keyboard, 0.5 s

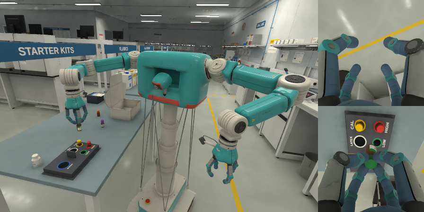R -374 356 677, 2 100 0, 63 -1 -78, 14, tips 0 -14 122, 13 0 123, 0 13 123, -13 0 123. L 250 436 458, 1 100 1, -14 0 99, 54, tips 0 34 123, 34 0 123, 0 -34 123, -33 0 123. Base. Camera 538, 2 36 93, 100 -4 0

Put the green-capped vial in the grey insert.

R> d30 f68 s44 e3 x13
